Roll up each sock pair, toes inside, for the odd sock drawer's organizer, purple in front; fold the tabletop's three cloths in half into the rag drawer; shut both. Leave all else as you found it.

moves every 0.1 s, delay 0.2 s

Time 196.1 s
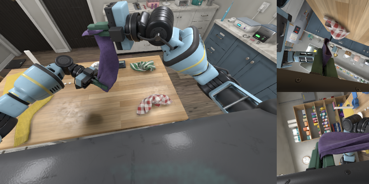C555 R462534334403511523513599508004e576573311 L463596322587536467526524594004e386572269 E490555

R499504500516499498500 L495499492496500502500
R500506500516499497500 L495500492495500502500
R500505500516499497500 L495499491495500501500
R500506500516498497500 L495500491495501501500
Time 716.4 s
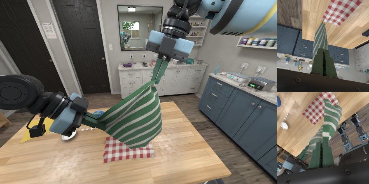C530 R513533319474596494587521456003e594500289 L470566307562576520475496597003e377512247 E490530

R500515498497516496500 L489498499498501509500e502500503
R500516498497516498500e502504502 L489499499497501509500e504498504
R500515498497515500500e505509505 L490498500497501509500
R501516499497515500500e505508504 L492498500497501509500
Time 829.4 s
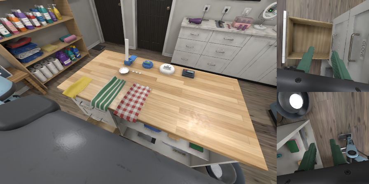C550 R620643224500600500463500407031e634531173 L386632308483594531550481585040e381503292 E522550

L526517507510513492500e473533481
L532517507511514492500e476537484
L538516508512514492500e479541486
L544514509514515491500e483544488
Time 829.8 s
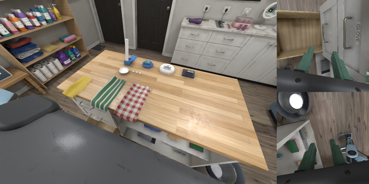C550 R620642224500600500463500407031e634531174 L398640312503588547563462568040e368519283 E522550

L550512508515516491500e487548489
L554509507516514490500e491549492
L553506505517511489500
L548505501517506489500
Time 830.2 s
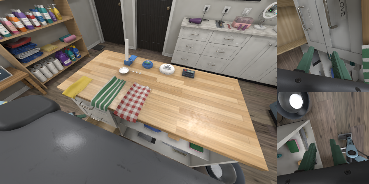C550 R620642224500600500463500407031e634531173 L419646315526574562569441542040e362540279 E522550

L545504498516501488500e506552499
L542502495514498487500e511550502
L545499494514498485500e517550507
L542497490512499485500e520544510
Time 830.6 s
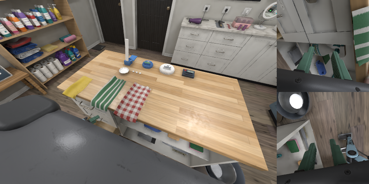C550 R620642224500600500463500407031e634531174 L439647315540552576558422523040e364562278 E522550

L540492489512499484500e522538512
L538489487511500484500e524534512
L536486486510501484500e524529512
L531485486508502484500e524524513
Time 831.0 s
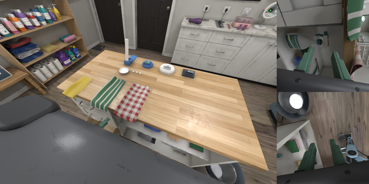C550 R620642224500600500463500407031e634531173 L457644310548527583537408508040e374580283 E522550

L528485485508503485500e524521514
L524484486507503486500e523517513
L521484487506503487500e521514512
L517486488505504488500e519511511
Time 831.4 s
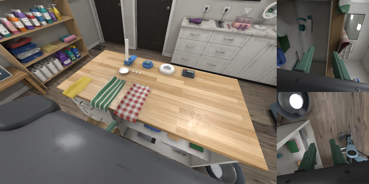C550 R620642224500600500463500407031e634531173 L468638305554507584518402497040e382587287 E522550

L513489490505504490500e517508509
L510490492504503491500e514506507
L507492493502502493500e511505505
L504495495502501496500e507503504
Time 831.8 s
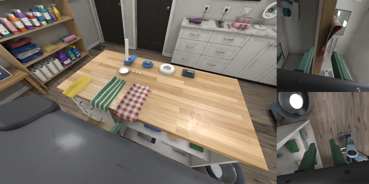C550 R620642224500600500463500407031e634531174 L475632300559491580501401489040e390592292 E522550

L502497498501501498500
hold
hold
L502500504502500500500
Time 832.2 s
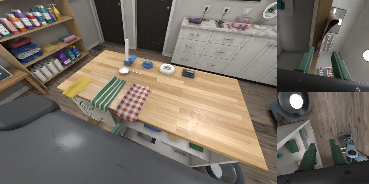C550 R620642224500600500463500407031e634531173 L477630298560486579495401487040e393593294 E522550

L505499509504500499500e501502499
L507499513505500498500e500504497
L507499514505500498500
L507498513
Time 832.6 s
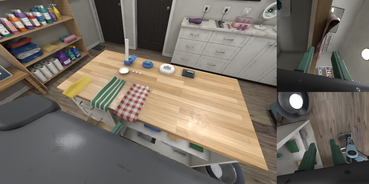C550 R620642224500600500463500407031e634531173 L478630302559482578493402482040e394594293 E522550

L507497511502500499500
L507498509
L507498508
L506498508
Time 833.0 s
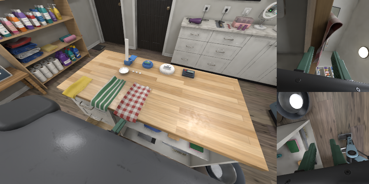C550 R620642224500600500463500407031e634531173 L481629306559478578491403479040e395594294 E522550

L505497507
L504496505
L502495502499500501493
L500494500497500501500
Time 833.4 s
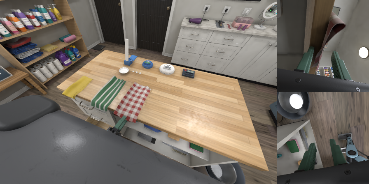C550 R620642224500600500463500407031e634531173 L484628309559478578491403479040e396594296 E522550

L500494499495500502491
L501496501492500503500
L502498502490500504495
L502499503491500504500
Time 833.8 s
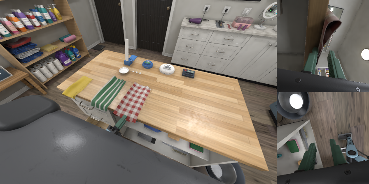C550 R620642224500600500463500407031e634531174 L484626309560486579494401486024e394591296 E522550

L502501503493500503494
L502502502
L500502501499500500496
L500503500
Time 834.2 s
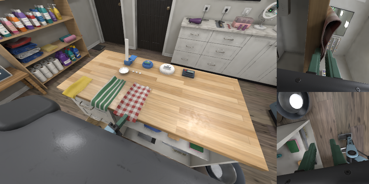C550 R620642224500600500463500407031e634531173 L485626311560497580499400497013e392589297 E522550

L500503500500500500495
L501503500e504500503
L501503500
hold
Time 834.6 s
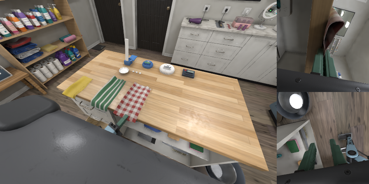C550 R620642224500600500463500407031e634531173 L485627311560497580499400497003e392589296 E522550

L500501500
hold
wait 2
L501499502497500502500
L501498504493500503500
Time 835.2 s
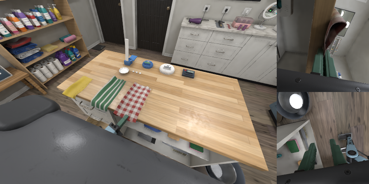C550 R620642224500600500463500407031e634531173 L485628311560497580499400497003e393589297 E522550

L501496505488500504500
L502494508485500506500
L502493511485500506500
L503491513486499506500
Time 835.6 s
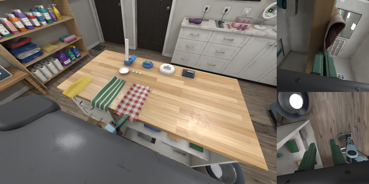C550 R620642224500600500463500407031e634531174 L485627312560512579504401511003e390584298 E522550

L504491515486499506500
L505489518487499505500e498478512
L507488521488499505500e500477515
L508488522488499505500e503478514
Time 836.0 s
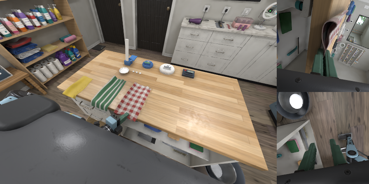C550 R620642224500600500463501407031e635531174 L486626313557539572516409538003e387576302 E522550

L506493511483500507500
L504492508483500507500
L504492508483500506500
L505491509483500506500
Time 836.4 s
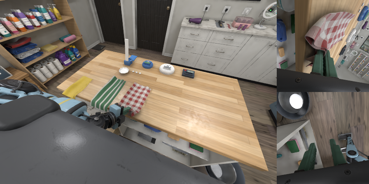C550 R620643224500600500463500407031e634531173 L488621320552558562523420556003e388567307 E522550

L504488510484500507500
L504485510484500506500
L504483509485500506500
L504482509485500506500
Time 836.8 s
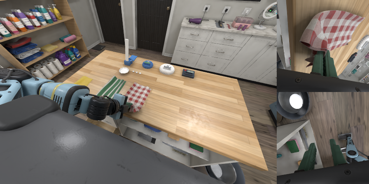C550 R620643224500600500463500407031e634531173 L490617324546576546529438573003e390557312 E522550

L504482509485500506500e510477510
L504482508485500506500
L503480506486500505500
L501478504488500505500
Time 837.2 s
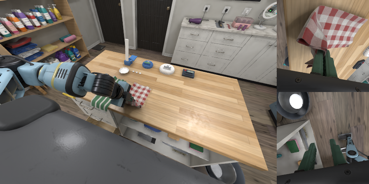C550 R620643224500600500463500407031e634531173 L492610328540587530533455583003e393550315 E522550

L499475500490500504500
L498472498491500503500
L498472498492500503500
L498472498492500503500
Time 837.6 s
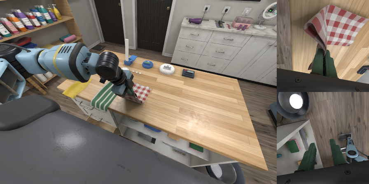C550 R620643224500600500463500407031e634531173 L492598330533594513536475590003e397542317 E522550

L498472497492500504500e507484503
L498472497492501504500
L497472496493500503500
L495473495494500502500
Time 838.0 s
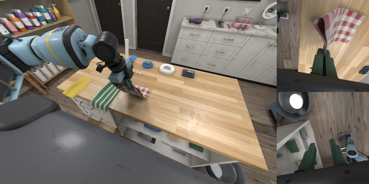C550 R620642224500600500463500407031e634531173 L491586329528596502537488592003e399536318 E522550

L493476492496500502500
L491478489498500501500
L490479488498500501500
L490479487
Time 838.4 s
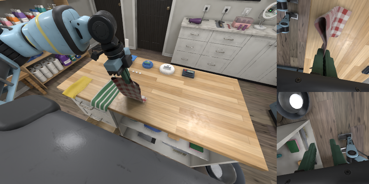C550 R620642224500600500463500407031e634531173 L490576327526596495537495593003e400533318 E522550

L490479487e493490494
L490479488498500501500e493489494
L490479488
L490480488498500501500
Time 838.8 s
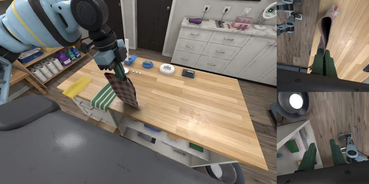C550 R620642224500600500463500407031e634531173 L485565321525597493537497593003e396528315 E522550

L492484490
L494487494499500500500
L497494497
hold
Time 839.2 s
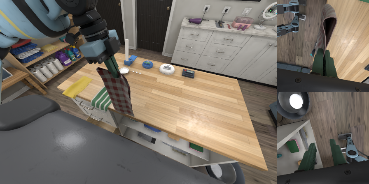C550 R620643224500600500463500407031e634532174 L481557316524597491537499593003e394526313 E522550

hold
E502498
E516490
E538477
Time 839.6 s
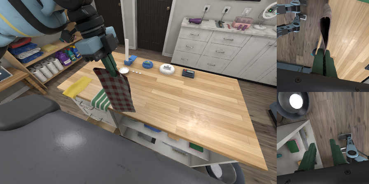C550 R620643224500600500463500407031e634532173 L480556316524597490537500593003e394526313 E522550

E553467
E548470
hold
hold
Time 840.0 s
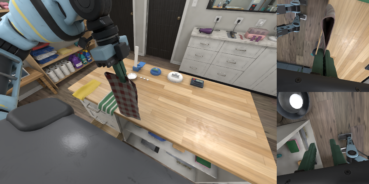C545 R618645205500600500449500414031e624533152 L494558317522597487551500586003e407528327 E531545

hold
hold
hold
hold
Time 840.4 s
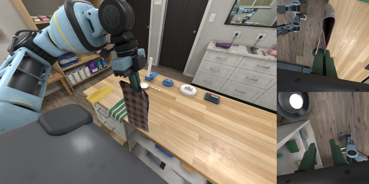C542 R616646196500600500443500418031e618534143 L500559317521597485557500582003e415529333 E535542

hold
hold
hold
hold
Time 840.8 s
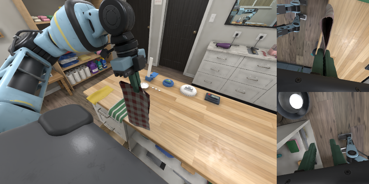C542 R615646195500600500443500418031e618534143 L500559317521597485557500582003e415529333 E535542

hold
hold
hold
hold
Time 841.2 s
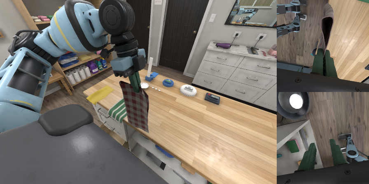C542 R615646195500600500443500418031e618534143 L500559317521597485557500582003e415529333 E535542

hold
hold
hold
hold
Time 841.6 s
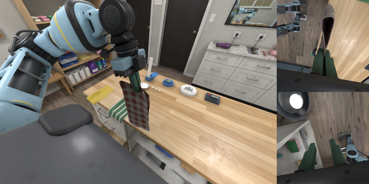C542 R615646195500600500443500418031e618534143 L500559317521597485557500582003e415529333 E535542

hold
hold
hold
hold
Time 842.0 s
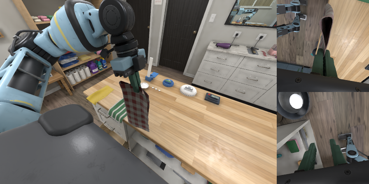C542 R615646195500600500443500418031e618534143 L500559317521597485557500582003e415529333 E535542

hold
hold
hold
L496500500
L492500500
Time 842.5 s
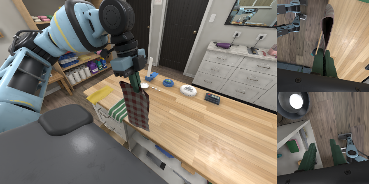C542 R615646195500600500443500418031e618534143 L500559317521597485557500582003e415529333 E535542

L486499499
L480500499
L474500499
L470500499
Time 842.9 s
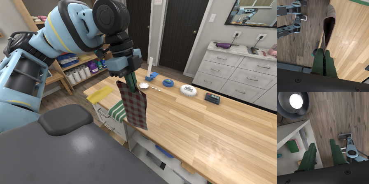C542 R615646195500600500443500418031e618534143 L494559316522597485557500582003e409530331 E535542

L469500499
L470501499
L470503500
L470505502
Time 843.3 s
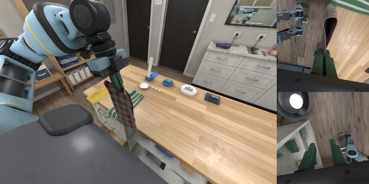C542 R615646195500600500443500418031e618534143 L481559316522597485557499582003e397534325 E535542

L470508505
L470510507
L470511508
L470512508500500501500
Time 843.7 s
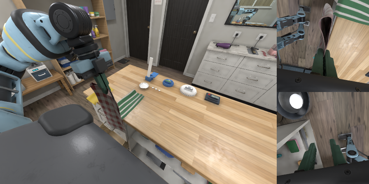C542 R615646195500600500443500418031e618534143 L468563318522596485557500582003e385539316 E535542

L470513508
L471513509
L471513509e482511476
L470513509e483513477
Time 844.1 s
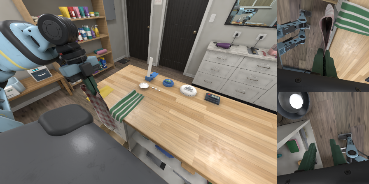C542 R615646195500600500443500418031e618534143 L455568321522597485557500582003e376543306 E535542

L471512508
L472513508
L474517506
L477520504
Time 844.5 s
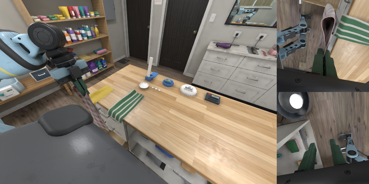C542 R615645195500600500443500418031e618533143 L444572324522597485557500582003e370547297 E535542

L480524502
L482528500e492508479
L484530499e493509480
L485531499
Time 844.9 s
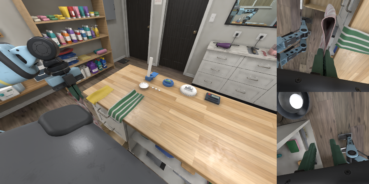C542 R615645195500600500443500418031e618533143 L434582326521597485557500582003e366549287 E535542

L485532498
L485532498
L485531498
L485531498e497505485
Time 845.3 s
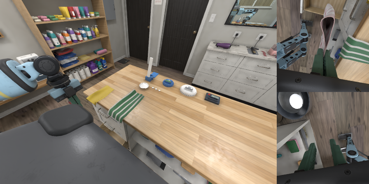C542 R615646195500600500443500418031e618535143 L427598325521597485557500582003e363552277 E535542

L485531498
L486532498
L487532496
L489532493e498502489
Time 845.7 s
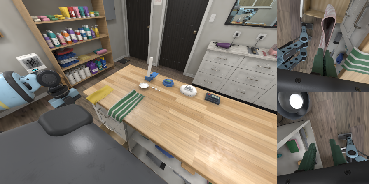C542 R615645195500600500443500418031e618534143 L420612324521597485557500582003e361553271 E535542

L492531490e499503491
L494531488e499503491
L495531487
L495531486
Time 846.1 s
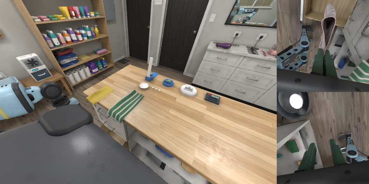C542 R615645195500600500443500418031e618534143 L417624321521597485557500582003e361553268 E535542

L496531486
L496532485e500505496
L496531486
L496532486
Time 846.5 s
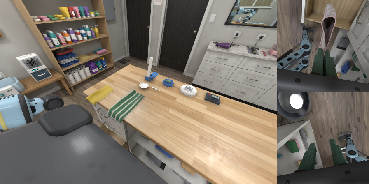C542 R615645195500600500443500418031e618534143 L414640314521597485557500582003e361554265 E535542

L496532485e501506501
L496530485
L497526487
L497523489
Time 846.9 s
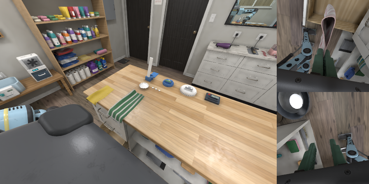C542 R615646195500600500443500418031e618534143 L413652308521597485557500582003e361556266 E535542

L498516493e501505502
L498510496e501506499
L499505498e501504500
Le500499502
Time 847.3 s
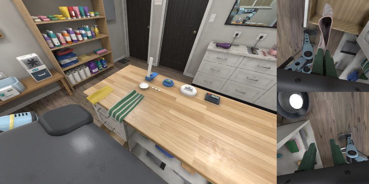C542 R615645195500600500443500418031e618534143 L411661304521597485557500582003e361558267 E535542

hold
hold
hold
R500503499 L500502499e500494507
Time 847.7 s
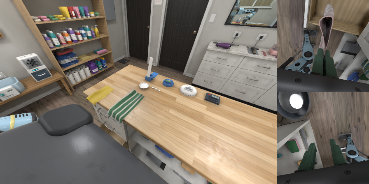C542 R615645195500600500443500418031e618534143 L411662303521597485557500582003e361558267 E535542

R499507499499500501500e502503504 L499506499499500500500e502488520
R499511499e503506507 L499511499e504488527
R500515500e504507509 L500515500e506494526
R500518500e504510510 L500517500500500500500e507499524
